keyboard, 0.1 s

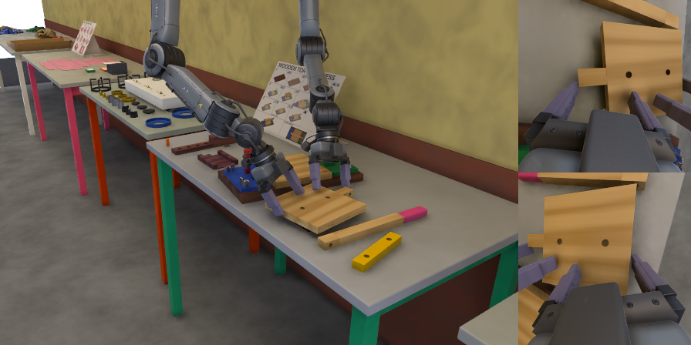R 78 540 1121, 50 86 -13, -56 20 -81, 94. L 205 542 1218, 5 86 -51, -87 -21 -44, 94. Base. Camera 1407, 0 38 92, 100 0 0

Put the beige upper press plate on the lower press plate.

R> r1 L> r1
